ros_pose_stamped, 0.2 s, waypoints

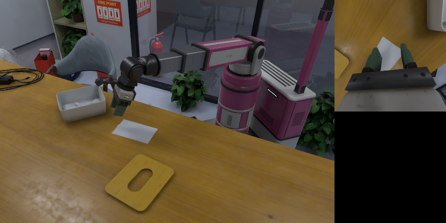R 707 302 875, 41 2 -91, 6 -100 0, 48. Camera 776 1194 1491, -24 -77 -59, -95 30 0
pose: {position: {x: 0.7066, y: 0.3022, z: 0.8748}, orientation: {x: -0.977, y: -0.029, z: -0.211, w: 0.006}}
gripper: {position: 0.0485}

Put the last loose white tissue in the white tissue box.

pose: {position: {x: 0.6806, y: 0.3306, z: 0.8616}, orientation: {x: -0.975, y: -0.034, z: -0.220, w: 0.010}}
